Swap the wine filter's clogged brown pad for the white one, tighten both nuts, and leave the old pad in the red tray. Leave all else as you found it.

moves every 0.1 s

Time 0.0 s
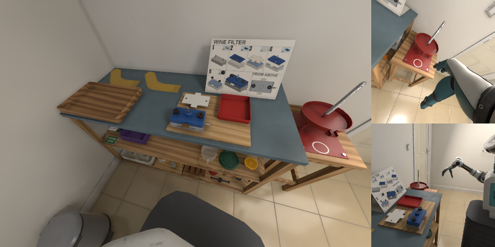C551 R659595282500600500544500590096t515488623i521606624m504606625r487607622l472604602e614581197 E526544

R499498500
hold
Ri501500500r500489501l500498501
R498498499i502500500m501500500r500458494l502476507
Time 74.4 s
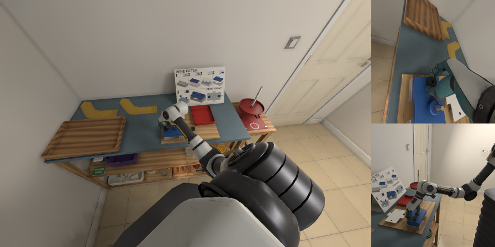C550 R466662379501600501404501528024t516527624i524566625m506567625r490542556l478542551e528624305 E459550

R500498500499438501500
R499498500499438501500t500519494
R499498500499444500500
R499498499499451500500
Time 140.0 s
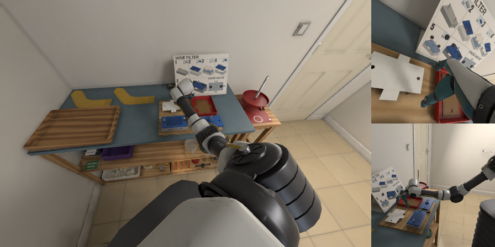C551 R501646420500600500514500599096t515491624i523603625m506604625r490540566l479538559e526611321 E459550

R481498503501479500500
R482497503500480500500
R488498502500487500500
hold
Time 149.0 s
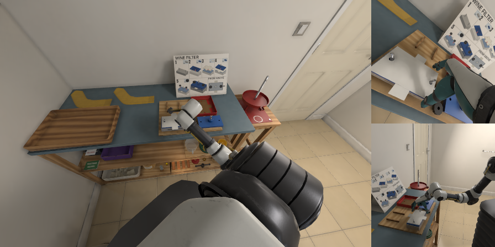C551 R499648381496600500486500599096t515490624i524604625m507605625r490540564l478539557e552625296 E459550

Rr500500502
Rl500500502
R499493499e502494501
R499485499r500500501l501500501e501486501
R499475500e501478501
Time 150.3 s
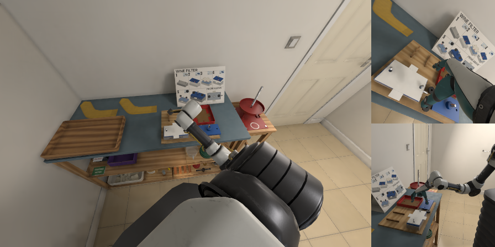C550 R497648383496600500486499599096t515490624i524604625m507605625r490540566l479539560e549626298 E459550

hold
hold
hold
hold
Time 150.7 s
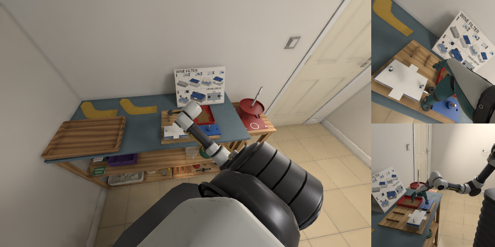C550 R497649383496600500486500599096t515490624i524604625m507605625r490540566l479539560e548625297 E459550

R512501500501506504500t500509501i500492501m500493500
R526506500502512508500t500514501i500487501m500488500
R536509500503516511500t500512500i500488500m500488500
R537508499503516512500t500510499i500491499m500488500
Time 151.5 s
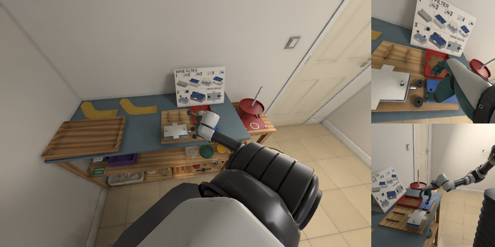C550 R519655384473596512523494597052t515513624i524580626m507580625r490540566l479539560e580610294 E459550

R535509500502517511500t500501500m500499500
R535509500502516511500t500509499i500494499m499494499r500501498l500500499
R534509500503516511500t500504500i500498500m500498500r500501500l500500499
R535510500503516511500t500499500i500501500m500501500l500500501
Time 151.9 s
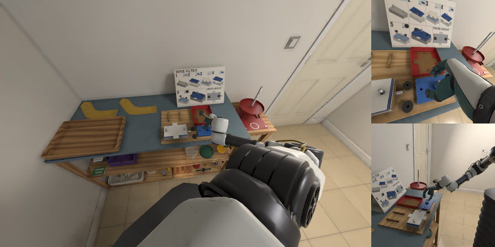C550 R532659384463590522544496590043t515518624i524576625m506577625r490541565l479539559e592596295 E459550

R534509500503517512500t500496500m500502500r500500501l500500501
R532509500503516511500i500502500m500501500
R521505500502511507500
R509501500
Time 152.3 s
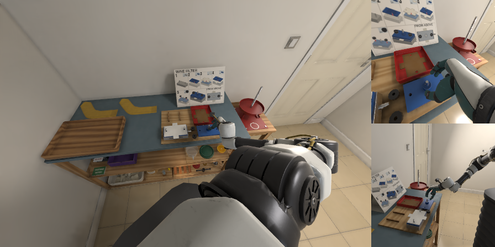C550 R542662385457585531558500581048t515515624i524578625m506578625r490541566l479539560e597588296 E459550

R500498500500501501500
hold
hold
R499499500
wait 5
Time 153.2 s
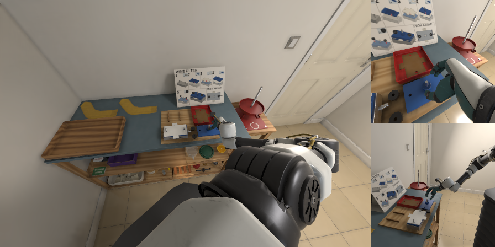C550 R543662385457585532559500581049t515515624i524578625m506578625r490541566l479539560e597587296 E459550

R498499501
hold
hold
hold
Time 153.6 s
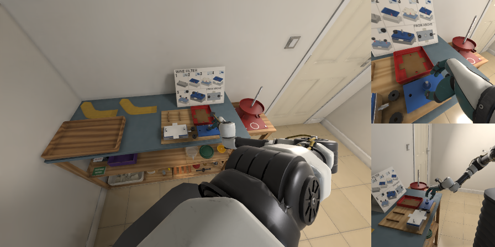C550 R543662385457585531559500581049t515515624i524578625m506578625r490541566l479539560e597588296 E459550

R496507502
R492516505
R491520505
R492518504
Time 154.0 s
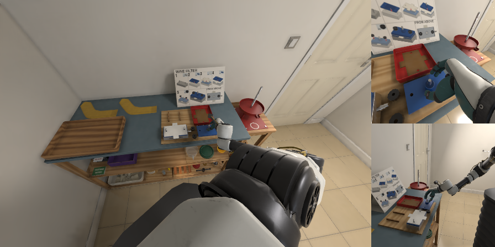C550 R541668387457585531559500581049t515515624i524578625m506578625r490541566l479539560e592599290 E459550

R495516502500501499500
R496514501
hold
R499502500
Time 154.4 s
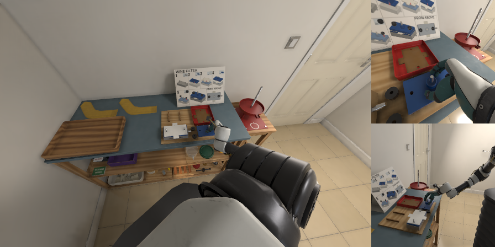C550 R540673387458585532560500580049t515515624i524578625m506578625r490541566l479539560e586607287 E459550

hold
R499499500
hold
Rt500512500i500488500m500488500
hold
Rt500511500i500487500m500488500
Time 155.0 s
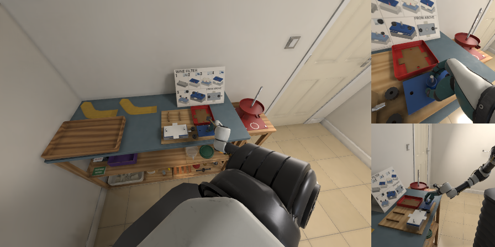C550 R540673387458585532560500580031t515523624i524569626m506569625r490541566l479539560e586608287 E459550

Rt500509500i500494500m500495500
Rt500503499i500497499m500497499
Rt501515495i499492497m499492496r500500497l500500498
Rt503526491i498487495m499487494l501500497
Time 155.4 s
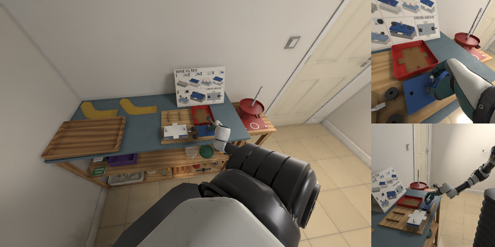C550 R540673387458585532560500580025t515526624i524566625m506566625r490541565l479539559e586608287 E459550

Rt503529490i498486495m499486494r500500497
R499497500t503530489i498485495m500485494r500500497l501501497
R499494500r500500497
R499484500r500500497l500500498
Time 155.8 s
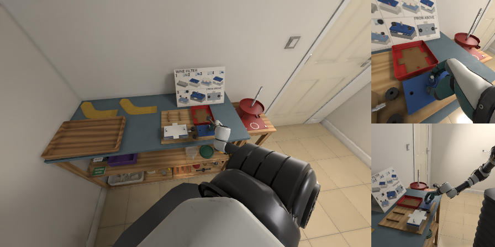C550 R540672387458585532560500580024t515527624i525565625m507566625r490541561l479540555e586607287 E459550

R499471500r500500497l500500498
R493462499
R484458498t504529489i497485495r500501497l500501498
R473460496
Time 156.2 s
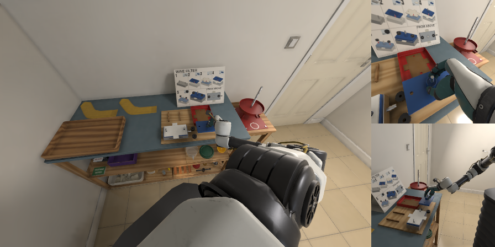C550 R537659387458585532560500580024t515527624i525565625m507566625r490541558l479540553e593596293 E459550

R463463496
R457473495r499501499l500501499
R452484495
R450494494
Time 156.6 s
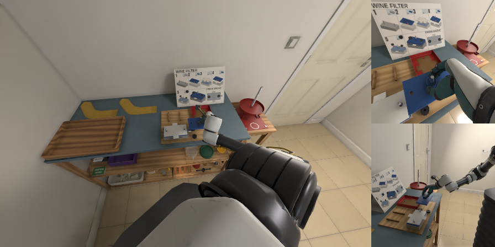C550 R521651385458585532560500580024t515527624i524565625m507566625r490542556l478542552e585606292 E459550

R446498494
R444499493500499500500
R443500493
R444499493
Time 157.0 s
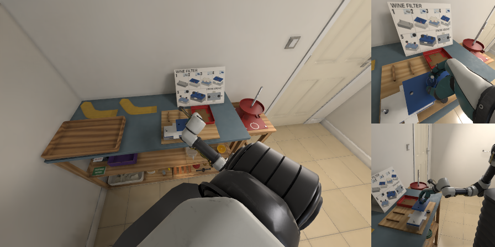C550 R501651382458585531559500580024t515527624i524565625m507566625r490542556l478542551e556627284 E459550

R445500493
R451502493
R462507494
R475508496
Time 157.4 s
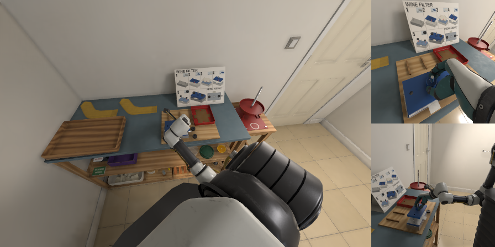C550 R484653380458585531559500580024t515527624i524565625m507566625r490542556l478542551e532633279 E459550

R488505498
hold
hold
hold
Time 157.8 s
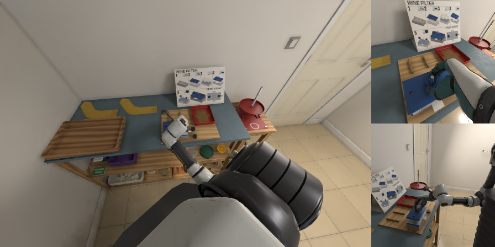C550 R482654380457585531559500581024t515527624i524565625m507566625r490542556l478542551e528633278 E459550

hold
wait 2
R501498498
hold
hold
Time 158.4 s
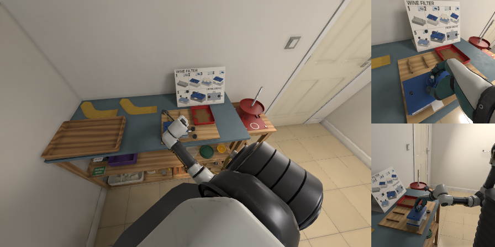C550 R482654380457585531559500581024t515527624i524565625m507566625r490542556l478542551e529633278 E459550

hold
R498499500499500499500
R498500501499500498500t505529489r500501499l500500499
R498502500
R499502499
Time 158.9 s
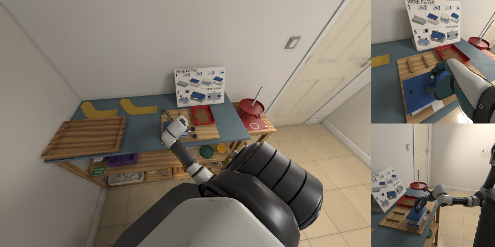C550 R482655380459586530559500581024t516527624i524565625m507566625r490543556l478542551e528633278 E459550

R499502499
R500501499
R500502499
R500502499
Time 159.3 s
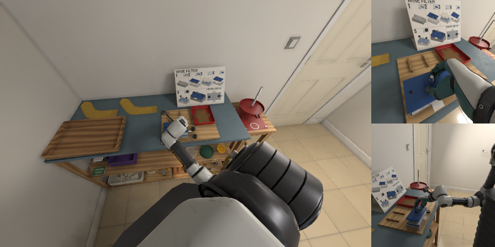C550 R482656380459586530559500581024t516526624i524565625m507566625r490543556l478542551e528633278 E459550

hold
hold
hold
R500495499
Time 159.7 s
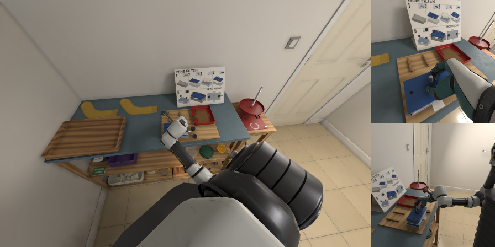C550 R482657381459586531559500581024t516526624i524565625m507566624r490543556l478542551e528633278 E459550

R500491499
R499490499
R499492499
R499495499
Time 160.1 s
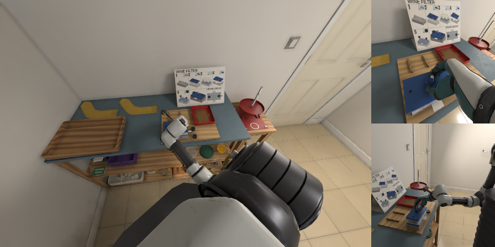C550 R482655380459586530559500581024t517526624i524565625m507566625r490543556l478542551e527633278 E459550

Rt502530489m499486495
hold
hold
R500499499500497500500
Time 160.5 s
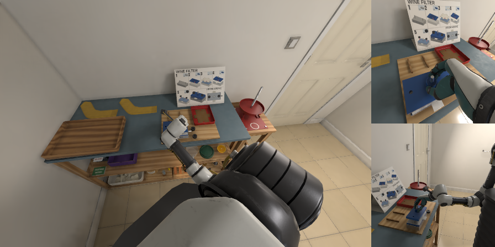C550 R482654380459586530559500581024t516527624i524565625m506566625r490543556l478542551e527633278 E459550

R501500499501495501500
R501501499
R501502499
R500502499500499500500
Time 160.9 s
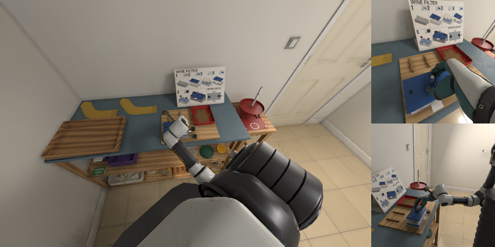C550 R482655380457585529556500583024t516527624i524565625m506566625r490543556l478542551e530633278 E459550

R500502499
R499502499
R499501499
R499500499
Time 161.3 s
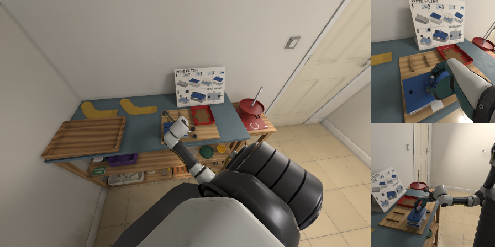C550 R482657380457585529555500584024t516527624i524565625m506566625r490543556l478542551e530633278 E459550

R500499499
hold
hold
R499502499
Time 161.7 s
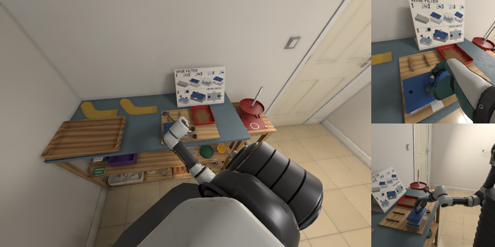C550 R482657380457585529555500583024t516527624i524565625m506566625r490543556l478542551e531633278 E459550

R499506499
R500507499
R500506499
R500505499
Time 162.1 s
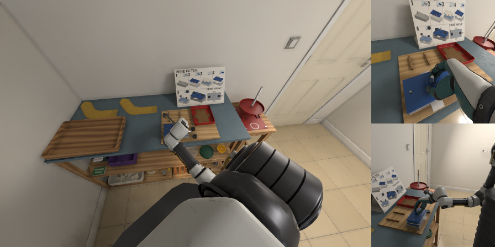C550 R482660380457585529555500583024t516527624i524565625m506566625r490543556l478542551e531633278 E459550

R500504499
R500502499t501529489
hold
hold
hold
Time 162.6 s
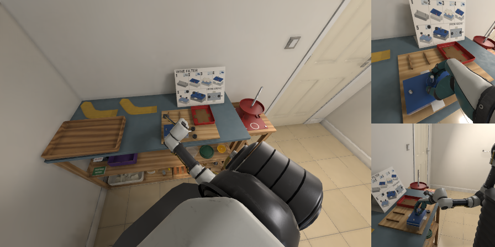C550 R482662380457585529555500583024t516526624i524565625m506566625r490543556l478542551e531633277 E459550

R499499499t500515496i498492498m500492497
Rt500499500i500499500m500499500
Rt500498500i500502500m500502500
Rt500497500i500504500m500504500
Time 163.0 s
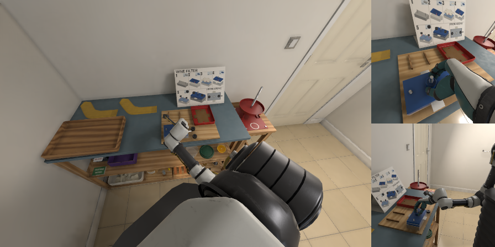C550 R482662380457585529555500583029t516523624i524567625m506568625r490543556l478542551e531633277 E459550

Rt500491500i500511500m500511500r500499502l500499501
Rt499491500i500510500m500510500r500497503l501498505
Rt499494500m500506500r500498506l501499504
Rt500499500r500499504l501498504
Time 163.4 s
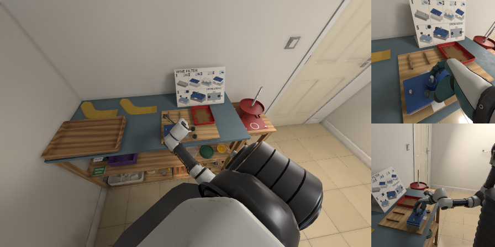C550 R482662380457585529555500584047t515515624i524577625m506577625r490540560l478540555e531633277 E459550

Rt500501500i499500500l501499504
Rr500500502l500500504
R503488497r500500502
R509469494r500500502l500500502
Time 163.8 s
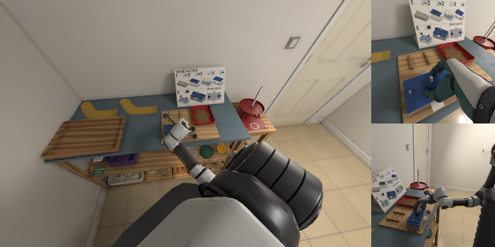C550 R483659380457585529555500583046t515516624i523577625m506577625r490540563l478539559e531633277 E459550

R514461492500498498500r500500502
R516469492499493495500r500500502
R516484494498488491500r500500502
R515492496498485489500
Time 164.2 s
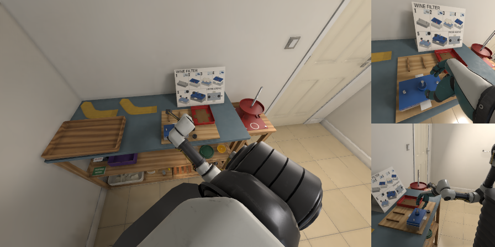C550 R489650378461589523546497589046t515516624i523577625m506577625r490540566l478539560e538633279 E459550

R514496497498483489500
R514498497498483489500
R515499496498483489500
R516499496498483489500
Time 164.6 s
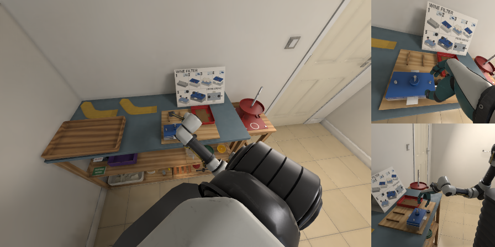C550 R495650376470594513525494597046t515516624i523577625m506577625r490540566l478539560e549630283 E459550

R516499496498483489500
R516499496498483488500
R515500496498484489500
R514500496498484489500
